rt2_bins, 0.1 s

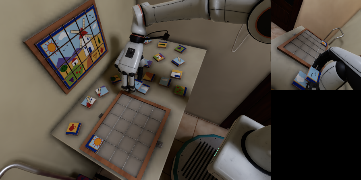R 629 113 904, -1 -1 -100, -24 97 -1, 50, tips 21 32 176, 33 102 178, 9 103 178, -14 60 79, -31 59 72. Base. Camera 291 413 1437, 46 -39 -79, -72 -69 -8

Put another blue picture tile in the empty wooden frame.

0 128 144 128 128 128 128 190 128 128 128 128 128 128 128 128 128 128 128 128 128 128 128 128 128 128
